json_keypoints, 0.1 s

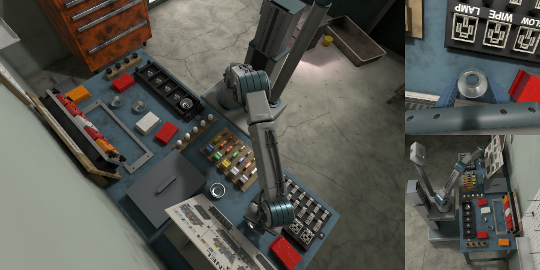R 478 457 29, 0 -1 -100, -26 96 -1, 53. Base. Camera 713 377 873, -36 -30 -88, -71 70 5
{"arm": {"points": [478.5, 458.0, 148.9, 487.9, 422.1, 29.2, 468.6, 492.2, 28.7]}, "base": [0.0, 0.0, 0.000]}

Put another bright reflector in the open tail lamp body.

{"arm": {"points": [476.4, 452.6, 196.8, 485.3, 420.7, 77.0, 467.1, 482.8, 76.6]}}
